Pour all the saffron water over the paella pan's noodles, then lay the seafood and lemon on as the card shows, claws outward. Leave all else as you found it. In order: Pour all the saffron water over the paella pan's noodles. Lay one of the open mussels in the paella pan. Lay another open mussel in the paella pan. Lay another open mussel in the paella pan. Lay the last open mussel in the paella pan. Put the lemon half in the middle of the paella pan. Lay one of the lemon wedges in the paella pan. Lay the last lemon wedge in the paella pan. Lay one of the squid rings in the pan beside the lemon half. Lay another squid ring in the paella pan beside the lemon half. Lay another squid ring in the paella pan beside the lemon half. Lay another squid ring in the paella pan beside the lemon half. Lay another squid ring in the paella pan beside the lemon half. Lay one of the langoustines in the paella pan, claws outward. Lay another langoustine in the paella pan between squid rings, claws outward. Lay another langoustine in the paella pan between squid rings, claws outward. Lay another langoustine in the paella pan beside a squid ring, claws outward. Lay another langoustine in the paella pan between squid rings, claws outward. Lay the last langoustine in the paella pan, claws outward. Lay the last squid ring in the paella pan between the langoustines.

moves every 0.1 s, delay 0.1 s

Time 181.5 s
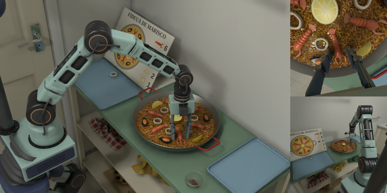C538 R538773530501600492599500512045e461658528

R494473509
R487471520500502500500
R479475533500506500500
R474483542500509501500
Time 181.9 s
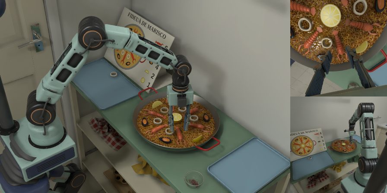C538 R534761536501600492600499509045e453652530

R472489546501511501500
R471494546502512501500
R470497546502512500500
R471499546501512500500
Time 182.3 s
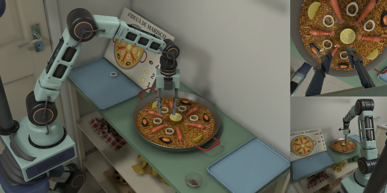C538 R521757556500600493600500492045e445648536

R471500546501513501500
R471500547502513501500
R471500547502513500500
R471500546501512500500
